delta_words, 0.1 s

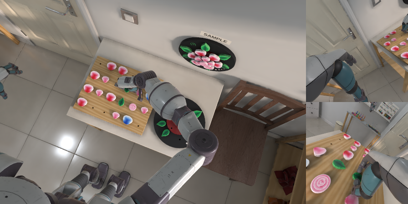R -146 1388 404, -1 100 0, -95 0 31, 13, tips 24 34 134, 26 81 136, 9 54 93. L -702 1176 370, 0 100 1, -36 1 -93, 119, tips 22 14 152, 30 -130 154, 6 -130 154. Base. Camera 1412, 0 97 23, 100 0 0

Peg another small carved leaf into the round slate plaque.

R right 0 close 1t500501499i500497498m500500499 L right 0
